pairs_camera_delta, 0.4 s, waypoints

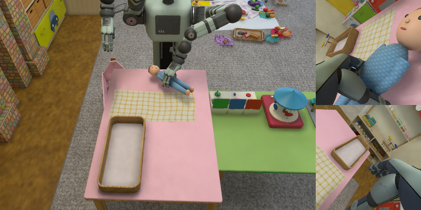R -213 -287 1263, 1 68 73, -4 73 -68, 81, tips 13 -10 103, 18 89 104, 3 90 105, -11 90 102. L 63 -130 1480, 1 68 73, 68 -54 50, 75, tips 12 8 104, 18 -85 106, 3 -75 105, -10 -75 102. Base. Camera 1057, -1 -68 -73

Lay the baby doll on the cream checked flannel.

R: position x=+0 y=+0 z=+0 rotation rx=-0.1 ry=+0.0 rz=+0.0 | L: position x=-36 y=+37 z=-34 rotation rx=-0.2 ry=+19.0 rz=+20.3 grip=-15 thumb thumb_x=+1 thumb_y=-18 thumb_z=+3 index index_x=+0 index_y=+10 index_z=+2 middle middle_x=+0 middle_y=+5 middle_z=-1 ring ring_x=+0 ring_y=+1 ring_z=+0
